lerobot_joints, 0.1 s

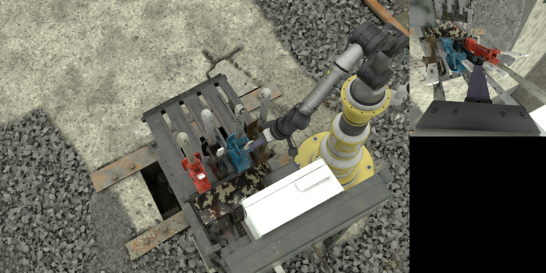R joints 34 -2 38 95 -46 28 138, 343 -332 974, 18 -53 -83, 65 -56 51, 0. Camera 868 -157 2374, -34 -23 -91, -30 95 -12
{"j1.pos": 34.4, "j2.pos": -2.1, "j3.pos": 37.5, "j4.pos": 95.3, "j5.pos": -45.5, "j6.pos": 28.2, "j7.pos": 137.6, "grip.pos": 0}

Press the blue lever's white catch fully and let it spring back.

{"j1.pos": 36.9, "j2.pos": -1.4, "j3.pos": 35.6, "j4.pos": 94.6, "j5.pos": -44.5, "j6.pos": 30.9, "j7.pos": 134.3, "grip.pos": 1}
